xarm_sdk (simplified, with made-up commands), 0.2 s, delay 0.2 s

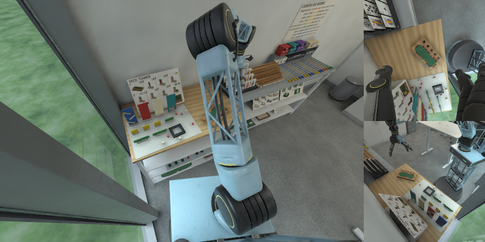R 774 -203 345, 0 0 -100, -100 -2 0, 152, tips 0 -93 176, 30 125 156, 0 90 178, -30 125 156. Camera 14 196 928, 60 -6 -80, -10 -100 0
arm.set_servo_cartesian([774.5, -203.0, 345.0, 180.0, 0.0, -88.9])
arm.set_gripper_position(850)
arm.move_thumb(0.0, -92.6, 175.9)
arm.move_index(30.3, 125.1, 156.4)
arm.move_middle(0.0, 90.2, 178.2)
arm.move_ring(-30.3, 125.0, 156.5)

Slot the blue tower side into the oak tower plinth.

arm.set_servo_cartesian([770.5, -154.6, 339.1, 179.2, 1.0, -86.5])
arm.set_gripper_position(763)
arm.move_thumb(0.0, -79.8, 176.2)
arm.move_index(30.3, 125.8, 156.2)
arm.move_middle(0.0, 77.6, 178.4)
arm.move_ring(-30.3, 125.8, 156.2)
